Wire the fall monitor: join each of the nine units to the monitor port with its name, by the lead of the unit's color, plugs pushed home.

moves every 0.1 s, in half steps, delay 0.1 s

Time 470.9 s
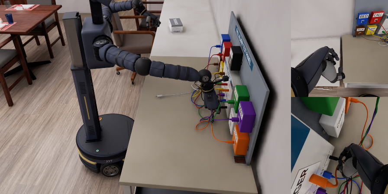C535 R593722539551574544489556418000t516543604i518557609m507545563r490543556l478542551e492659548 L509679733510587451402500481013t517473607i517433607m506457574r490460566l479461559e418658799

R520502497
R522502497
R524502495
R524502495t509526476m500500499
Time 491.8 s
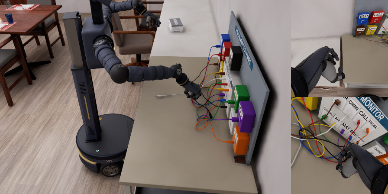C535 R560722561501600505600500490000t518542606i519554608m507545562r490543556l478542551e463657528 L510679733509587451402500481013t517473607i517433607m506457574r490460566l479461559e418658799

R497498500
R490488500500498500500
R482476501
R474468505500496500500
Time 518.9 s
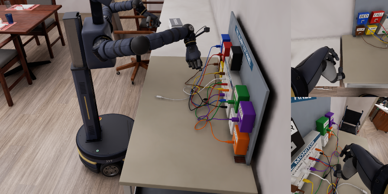C535 R567678565538592491478500402016t517525606i518569609m506543574r490540566l479539559e488633550 L510679734509587451402500481013t517473607i517433607m506457574r490460566l479461559e418659799

R442596447503514512500t500501500
R451602451504514511500t500502500i500499500e477534470
R463604455503514510500i500499500
R487604468503512510500i500499500
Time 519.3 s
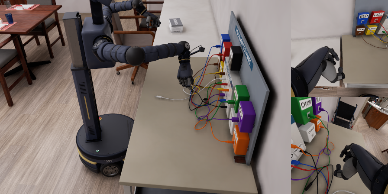C535 R555700553530595490468500405014t517526606i518568608m506543574r490540566l479539560e482642541 L510679733509587451402500481013t517473607i517433607m506457574r490460566l479461559e418659799

R507602480502508507500i500499500
R517582490502504504500i500499500
R515558496
R510532500
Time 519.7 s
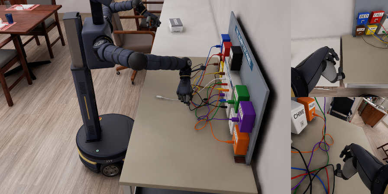C535 R554721548524597490462500407012t517527606i518567608m506543574r490540566l479539560e485649543 L510679733509587451402500481013t517473607i517433607m506457574r490460566l479461559e418659799

R504516501
R503506500
R501502498
hold
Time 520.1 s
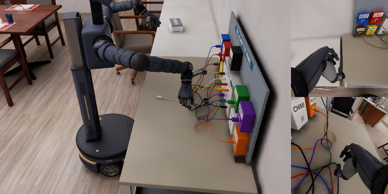C535 R556726548524597490462500407012t517527606i518566608m506543574r490540566l479539560e487651544 L510679733509587451402500481013t517473607i517433607m506457574r490460566l479461559e418659799

hold
R504512501
R507526500e509522504
R507532500e509526504
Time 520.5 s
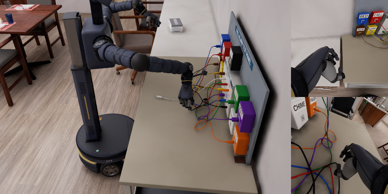C535 R556728548524597490462500407012t517527606i518566608m506543574r490540566l479539560e488652544 L510679733509587451402500481013t517473607i517433607m506457574r490460566l479461559e418659799

R506530499
R503524500
R500518500
R499512502
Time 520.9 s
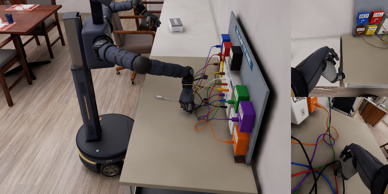C535 R557734548524597490462500407012t517527606i518566608m506543574r490540566l479539560e489656545 L510679733509587451402500481013t517473607i517433607m506457574r490460566l479461559e418658799

R500506500
hold
hold
Rt500504500i500496500
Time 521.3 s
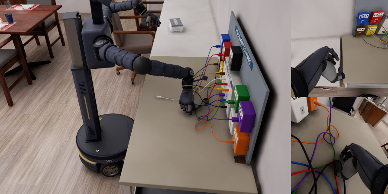C535 R558735548524597490462500407012t517527606i518566608m506543574r490540566l479539560e490656546 L510679733509587451402500481013t517473607i517433607m506457574r490460566l479461559e418658799

Ri500495500
Ri501495500
Rt501503500i501495500
Ri501495500
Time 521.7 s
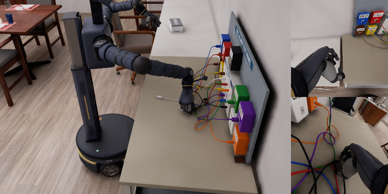C535 R557735548524597490462500407006t517531606i518561608m506543574r490540566l479539560e490656546 L510679733509587451402500481013t517473607i517433607m506457574r490460566l479461559e418658799

Rt500502500i500495500
Rt500503500i500495500
Rt500503500i501495500
Rt500503501i501495500
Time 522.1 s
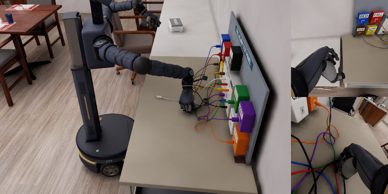C535 R557735548524597490462500407000t518534606i519555608m507543574r490540566l479539560e490656546 L510679733509587451402500481013t517473607i517433607m506457574r490460566l479461559e418658799

Rt500503500i501495499
Rt500503500i500495499
Rt500504499
Rt500505500
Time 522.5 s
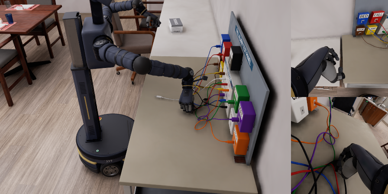C535 R557735548524597490462500407000t518536607i519551609m507543574r490540566l479539560e490656546 L510679733509587451402500481013t517473607i517433607m506457574r490460566l479461559e418658799

Rt500501499i501498498
Rt501514491i503486489m500500498r500500498l500500498
Rt504526479i506476477m500500497r500500497l501500497
Rt506533471i508471468m500500497r500500497
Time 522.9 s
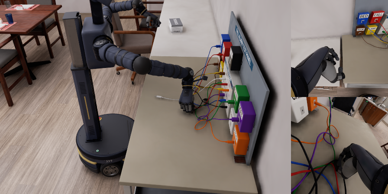C535 R557735548524597490462500407000t518538606i520551608m507543573r490540565l478539559e490656546 L510679733509587451402500481013t517473607i517433607m506457574r490460566l479461559e418658799

Rm500500497r500500497l501501497
R500496500t506530473i508472470m500500497r500500497
R496488499m500500497r500500497l500500498
R493478500m500500497r500500497l500500498
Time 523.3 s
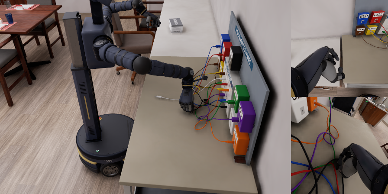C535 R557735548524597490462500407000t518542605i519552608m507543569r490540561l479540555e490656546 L510679733509587451402500481013t517473607i517433607m506457574r490460566l479461559e418658799

R488468499i508470469m500500497l500500498
R487464498m500500497r500501497l500501498
R490476497500502500500m500500497l500501498
R496492499
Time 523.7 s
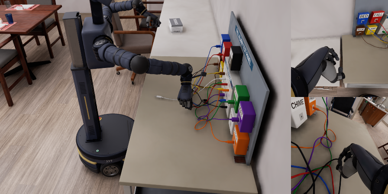C535 R555728548524597490462500407000t518542605i519552608m507544565r490541558l479540553e487654543 L510679733509587451402500481013t517473607i517433607m506457574r490460566l479461559e418658799

Rm500501498r500501499l500501499
Rl500501499
Rm500501499r499501499
R499496502r499501499
R495478504
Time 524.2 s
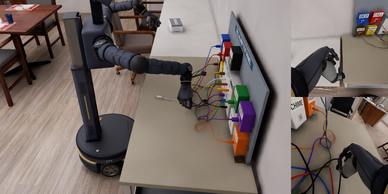C535 R555728548524597490461500408000t518542605i519552608m507545563r490542557l478542551e486654543 L510679733509587451402500481013t517473607i517433607m506457574r490460566l479461559e418658799

R491456506
R488442509
R487436510
R480438513
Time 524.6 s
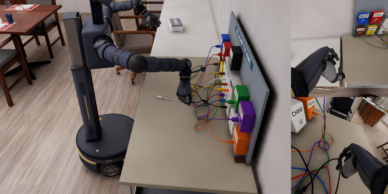C535 R553720549524597490461500408000t518542605i519552608m507545563r490542556l478542551e484651541 L510679733509587451402500481013t517473607i517433607m506457574r490460566l479461559e418658799

R474442515
R464452521
R455464527
R446482529e478494486
